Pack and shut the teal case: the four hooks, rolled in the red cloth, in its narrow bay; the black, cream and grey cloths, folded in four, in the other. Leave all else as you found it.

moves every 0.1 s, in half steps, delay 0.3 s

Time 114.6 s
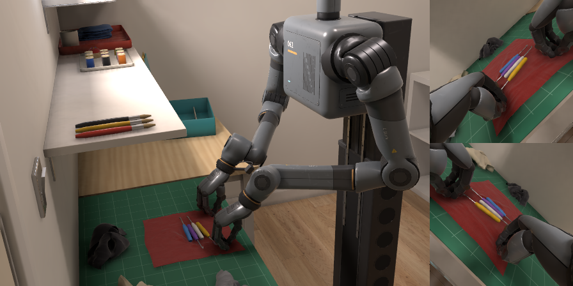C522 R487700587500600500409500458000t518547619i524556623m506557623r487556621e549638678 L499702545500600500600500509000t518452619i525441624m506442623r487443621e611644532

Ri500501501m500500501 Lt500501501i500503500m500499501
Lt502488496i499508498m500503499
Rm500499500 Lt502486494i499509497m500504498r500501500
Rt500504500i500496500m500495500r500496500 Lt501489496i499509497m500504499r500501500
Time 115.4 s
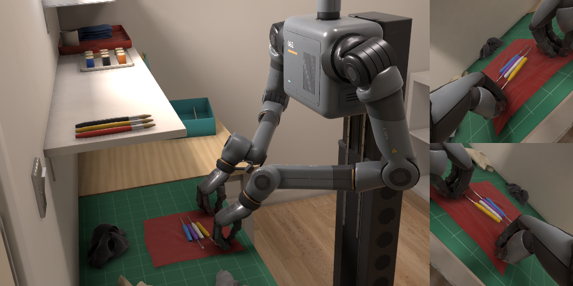C522 R487699587500600500409500458001t517538623i524555625m506556625r487556621e549638678 L499702545499600500600500509000t518451620i525442624m506444623r487445621e611644532

Rt500506500i500497499m500496500 Lt500498501m500499500r500504500
Rt501507498i500494498m500498499 Lt501495498i500504499m500502499r500499500
Rt502515494i499489496m500495497 Lt501487495i499509497m500505498r500499500
Rt502522491i499484494m500493496 Lt502482492i499513496m500508497
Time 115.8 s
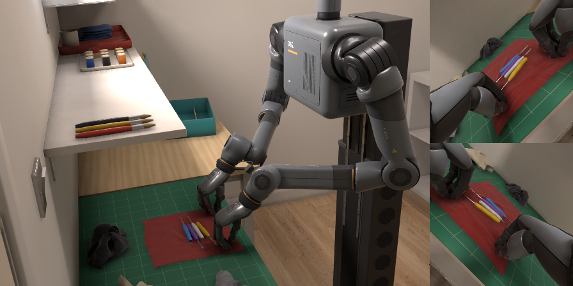C522 R487699587500600500409500458000t517541624i524552625m506550625r487549621e549638678 L499702545499600500600501509000t517456623i525441625m506445625r487450621e611644532

Rt503521491i499485494
Rt503521491
hold
hold
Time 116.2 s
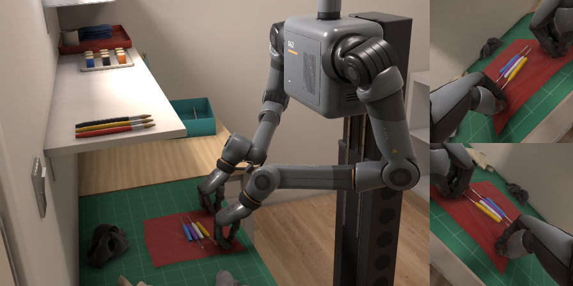C522 R487699587500600500409500458000t516543624i524551625m506549625r487548621e549638678 L499702545499600500600501509000t517452622i524442624m506446624r487450621e611644532

hold
hold
R500500500 L500500500500500500500
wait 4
R498498499 L501498498
R497494501t503515494i499489496m500496498r500501500 L499494497t502491496i499508497m500504498r500499500
R496490502t502502498i500500499m500504500r499507500 L501492496t501505500i500502499m500497500r499493500
R496488502t501499500i500501500m500503500r500505500 L501490496t500509501i500502500m500498500r500495500
R496488502t501493500i500503499m500508501r499508500 L502490494t500514501i500496500m500493500r499491500
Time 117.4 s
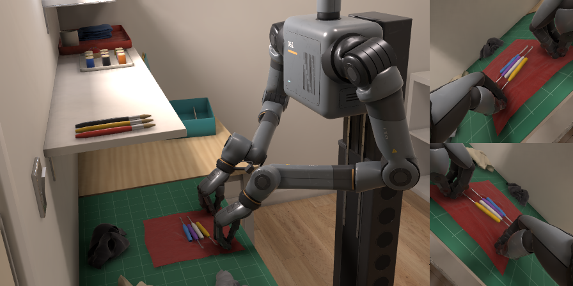C522 R487699587500600500409500458000t516544624i524551625m506549625r487548621e549639678 L499702545499600500600501509000t517451622i524443625m506447624r487450621e611644532

R496488502t500497500m500503500r500502500 L502490494t500508501i500499500m500498500r500497500
R496492502t500493500i501507500m500507500r499506500 L501492496t500509500i501494500m500493500r499493500
R494494501t500498500i500503500m500502499r500502500 L501494496t500503500i500498500m500498500r500497500
R494496501t500493500i501507500m500507500r499507500 L499498494t500508500i501493500m500492500r499493500
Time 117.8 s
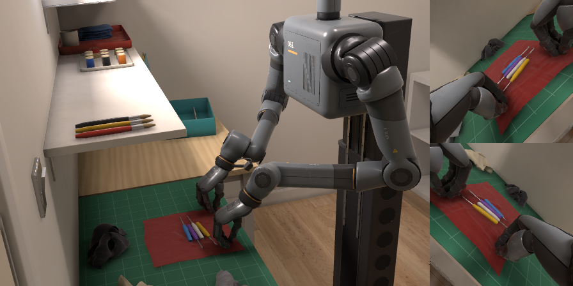C522 R486697588500600500409500458000t516541624i524553625m506553625r487554621e548638679 L499700544499600500600501509000t517460623i524443624m506444624r487444621e612644531

R496500499t500498500i500502500m500502500r500502500 L499500494t500503500i500497500m500498500r500498500
R496502499500502500500t500493500i501507500m500507500r499507500 L499500494500498500500t500507500i501493500m500493500r499493500
R494500501500504500500t500498500i500502500m500502500r500502500 L499500494500496500500t500503500i500497500m500498500r500498500
R494500501500504500500t500493500i501507500m500507500r499507500 L501500496500496500500t500506500i501494500m500494500r499494500
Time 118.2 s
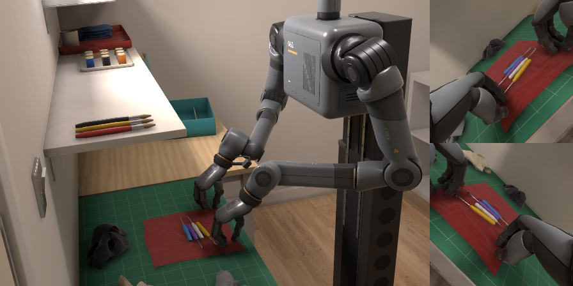C522 R485695588500600500409500458006t517535624i524558624m506558624r486559621e548638679 L499698543499600500600501509014t517468623i525438624m506438624r486437621e612644531

R494500501500504500500t500498500i500502500m500502500r500502500 L501500496500496500500t500503500i500498500m500498500r500498500
R494500501500504500500t500493500i501507500m500507500r499507500 L499500494500496500500t500505500i500495500m500495500r500495500
R494500501500504500500t500498500i500502500m500502500r500502500 L496502495500496500500t500503500i500498500m500498500r500498500
R494500501500504500500t500493500i501507500m500506500r499506500 L496500495500494500500t500505500i500496500m500495500r500495500
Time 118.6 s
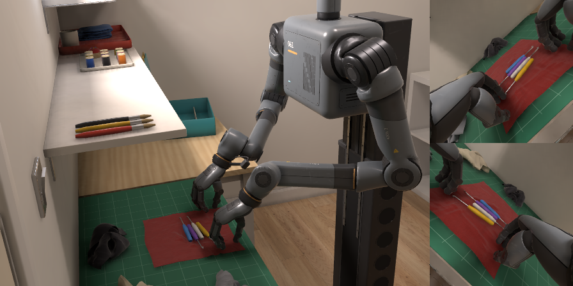C522 R484696588500600500408500460017t516530624i525563624m506564625r486564621e548638678 L499698542499600500599501511025t517474623i525432624m506432624r486432621e612644531

R494500501500506500500t500498500i500502500m500501500r500501500 L496500495500494500500t500503500m500497500r500497500
R496500499499506502500t500493500i501507500m500507500r499506500 L499500494500496500500t500504500i500496500m500496500r500496500e496500495
R496500499499504502500t500498500i500501500m500502500r500502500 L499500494500496500500e496500488
R496500499500504500500t500493500i501506500m500507500r499507500 L498500496500494500500t500504500i500496500m500496500r500496500e496502492
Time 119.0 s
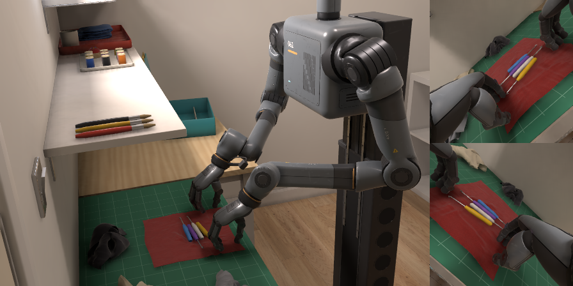C522 R482695589500600500407500463028t516525624i526569625m506569625r485570621e548639678 L498699541499600500599501515034t517478623i526428624m506428624r485428621e611644532

R496500499500504500500t500498500i500501500m500501500r500502500 Lm500498500r500498500e496502502
R496500499500504500500t501493500i501507500m500506500r499506500 L499500497498496499500t500504500i500496500m500496500r500496500
Rt501498500i500502500m500501500r500501500 L499498497i500498500m500498500r500498500
R500500500500502500500t500493500i501507500m500507500r499506500 L498500499500498500500t500504500i500496500m500496500r500496500
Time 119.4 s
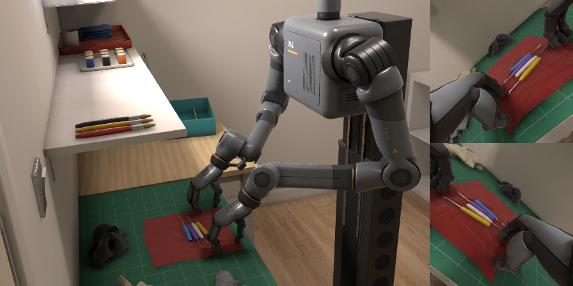C522 R481696589500600500406500466038t516520624i526574625m506575625r485575621e548639676 L498699539499600500598501519043t517482623i526424624m506424624r485423621e611644531

R500500500t500490500i501510500m500510500r499510500 L498500499
R500502500t500488500i501511500m500512500r499512500 L499502497
R500504500 L500504500
R500508500 L500508500
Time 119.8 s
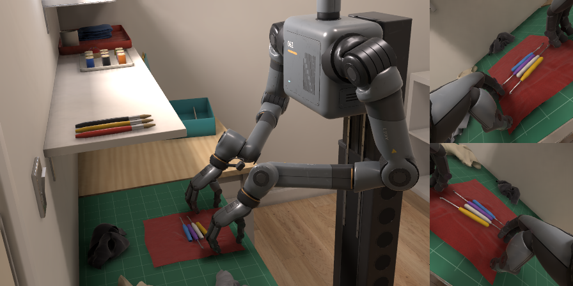C522 R481696589500600500405500468049t517514624i527579625m506579625r485579621e548640676 L498699539500600500598500521050t517486623i527420624m506420624r484420621e610645532

R500512500 L500510500
R500514500 L500512500
R500512500 L500512500
R500510500 L500510500
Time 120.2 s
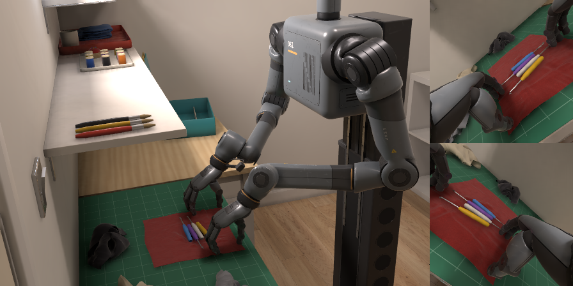C522 R481696589500600500405500469071t517503624i528590625m506591625r483591621e548640675 L498699539500600500598500521054t517488623i527418624m506418624r484418621e610645532

R500508500 L500508500
R500506500
hold
hold
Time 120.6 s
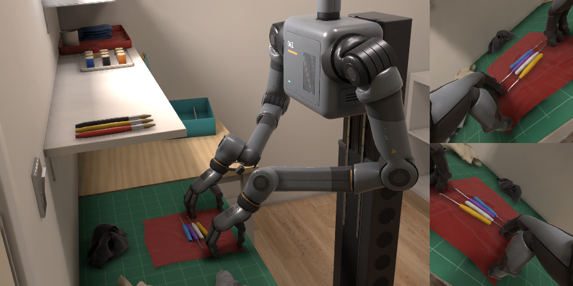C522 R480699588500600500405500469072t517502624i528590625m506591625r483591621e549640675 L498702539500600500598500521054t517488623i527418624m506418624r484418621e610645532

Rt500502500i500499500m500499500r500496500 Lt500498500i500502500m500501500r500501500
R502504501t500507500i500496500m500498500r501493500
Rt500512500i499493500m500496500 Li500501500m500500501r500505500
Rt501518499i499488500m500493500r500496500 Lt501490500i500504500m500502500r500505500
Rt500499500i500499500m500499500r500501500 Lt501482499i499508500m500504500
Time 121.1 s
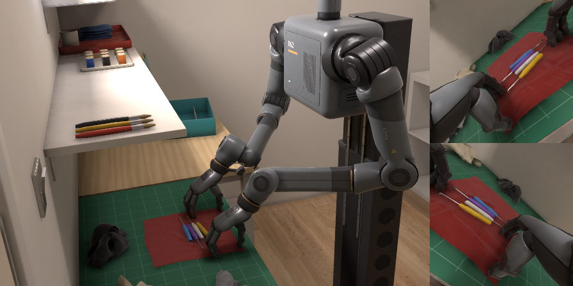C522 R480699588499600500405499469071t517503624i528590625m506590624r484590621e549640675 L498702539500600500598501521054t516488623i527418624m506418624r484418621e610645532

Rt500493500i500501500m500498500r500502500 L502504501t502479497i499510499m500506499r500503500
Lt501483497i499508499m500506499r500504500
Rm500499501 Lt501493499m500506500r501506500
Rr500501500 Lt500501501r501506500
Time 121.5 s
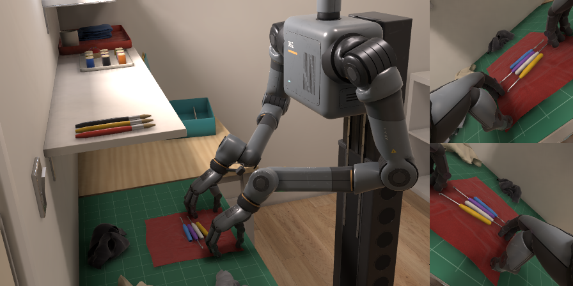C522 R480699588499600499405499469052t517517623i527585625m506586624r484584621e549640675 L498702539500600500598500521046t517483623i526423625m506420624r485423621e610645532

Rt500502500i500499500m500497500r500498500 Lt499515503i500495501m500499501r500497500
Rt500504500i500497500m500499500r501494500 Lt499515502i501493501m500497501r499494500
Rt500502500i500498500m500498500r500498500 Lt499513501
Rt500505500i500497500r500496500 Lt499511501m500497501
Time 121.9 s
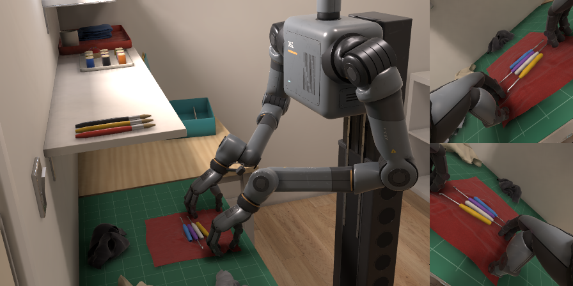C522 R480699588499600499405499469062t517507624i527586625m506587625r484586621e549640675 L497702539499600500598501521025t518469622i526430624m506426624r485429621e610645532

R502504501t500499500i500499500m500498500r500502500 Lt499509501m500497501
Ri500498500m500497500 Lt499508500m500496501
Rt499500500i500497500r500501500 Lt500506500i500501500m500498501r500502500
Rt500503500i500498500m500499500r500497500 Li500502500
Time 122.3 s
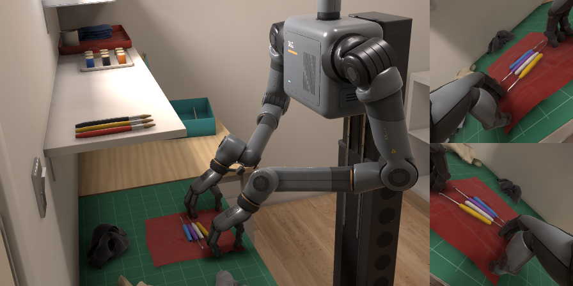C522 R480699588499600499405499468059t517510624i527585625m506586624r484582621e549640675 L498702539499600500598501521040t517480623i526424625m506425624r485423621e610645532

Rt500509499i500495500m500498500 Lt500496500m500501500r500505500
Rt501500500i500499500m500499500r500499500 Lt501489499i500504499m500502499r500505500
Rt500506500i500494500m500497500r500497500 Lt501483498i500506499m500504499
Rt500496500i500498500m500495500r500501500 Lt501483497i500506499
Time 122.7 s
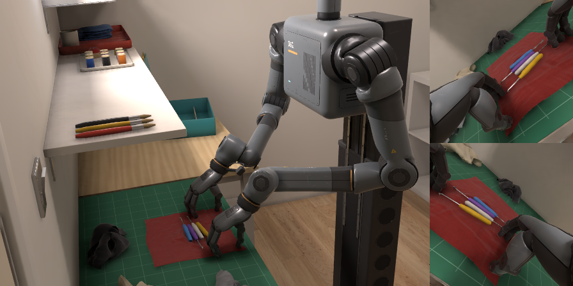C522 R480699588499600499405499469058t517511624i527584625m506586624r484583621e549640675 L498702539499600500598501521046t517486623i526424625m506424625r485424621e610645532

Ri500497500 Lt501488498m500503500r500502500
Rm500496500 Lt500497500m500503500r500503500
Rm500497500 Lt500502501r500504500
Rt500502500i500499500m500499500r500497500 Lt500503501i500500501r500502500
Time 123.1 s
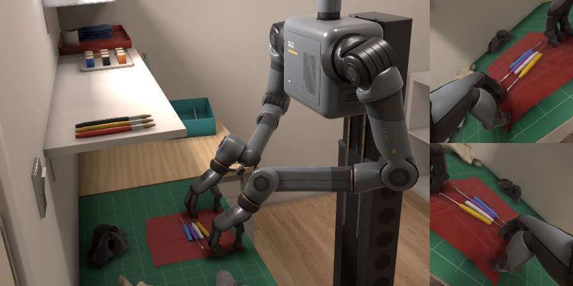C522 R480699588499600499405499469051t517516624i527583625m506584624r484580621e549640675 L498702539500600500598500521029t517473622i526430624m506427624r485429621e610645532

Rt500507500i500497500m500499500r500495500 Lt500505501i500498501m500500501r500498500
Rt500502500i500498500m500498500r500499500 Lt499508502i500496501m500499501r500495500
Rt500504500i500497500r500497500 Lt499508501m500498500r499494500
Rt500509499i499493500m500496500r500497500 Lt499507501i500496500m500498500
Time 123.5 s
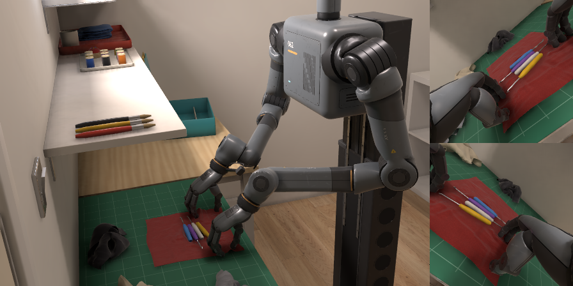C522 R480699588499600499405499469054t517512623i527583625m506582624r484581621e549640675 L498702539499600500598501521025t517471622i526431624m506428624r486433621e610645532

Rt500501500i500499500m500499500r500499500 Lt500507500i500497500
Rt500496500i500497500m500498500r500503500 Lt500507501i500497501m500498501
Lt500508501i500498501
Rt500499500i500499500m500499500r500499500 Lt500500501i500499500m500499500r500505500
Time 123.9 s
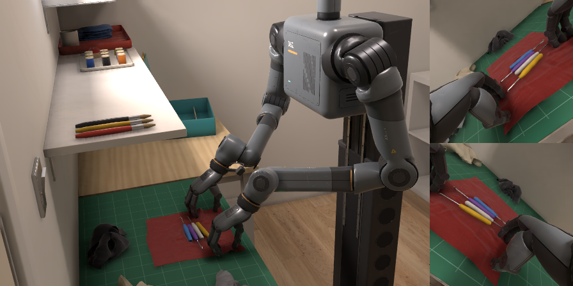C522 R480699588499600499405499469047t517518623i527582625m506581624r485577621e549640675 L498702539499600500598501521031t517475623i526428624m506427624r485427621e610645532

Rt500506500i500497500m500499500r500496500 Lt500494499i500503499m500502499r501506500
Rt500501500i500498500m500498500r500499500 Lt500489498i500505499m500503499
Rt500502500m500499500r500498500
Rt500507499i499494499m500497499r500498500
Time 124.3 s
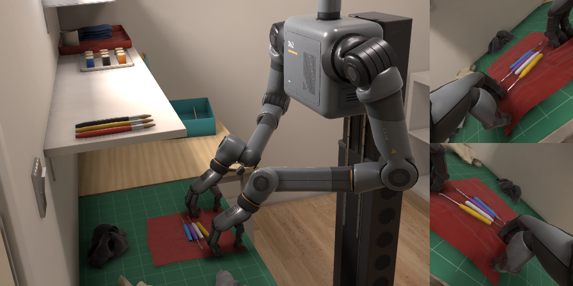C522 R480699588499600499405499469049t517515623i527582625m506580625r485579621e549640675 L498702539499600500598501521036t517479624i526427625m506426625r485427621e610645532

Rt500500501i500495500m500496500r500499500 Lt501491498i500505499m500503500r500502500
Rt500499500i500495500 Lt501494499
Lt500498500i500503500r500502500
Ri500495500 Lt500502501r500502500
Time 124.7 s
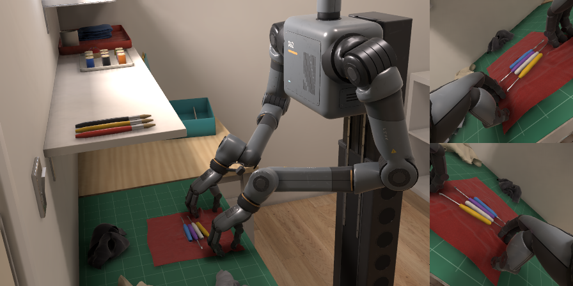C522 R480699588499600499405499469044t517520623i527581625m506579624r485576621e549640675 L498702539500600500598500521023t517470622i526431624m506429624r486432621e610645532

Rt500499500 Lt499504502i500499501r500503500
Lt500504502i500498501
Rt500504500i500498500m500499500r500496500 Lt500504501m500502501
Rt500500501i500498500r500499500 Lr500502500
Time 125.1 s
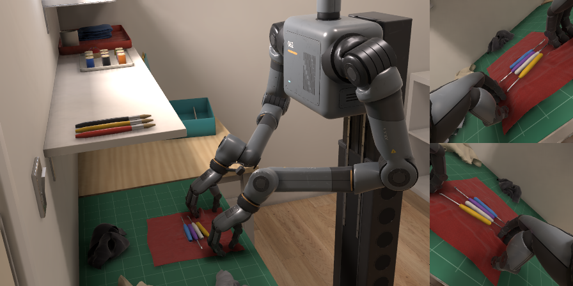C522 R480699588499600499405499469042t517519623i527580625m506575624r485576621e549640675 L498702539499600500598501521017t518466622i525435624m506430624r486435621e610645532

Rt500501500r500498500
Rt500506499i500495499m500498499r500497500 Li500499500
Rt500501500i500497500m500498500r500499500 Lm500501500
Ri500495500 Lt500502500r500499500
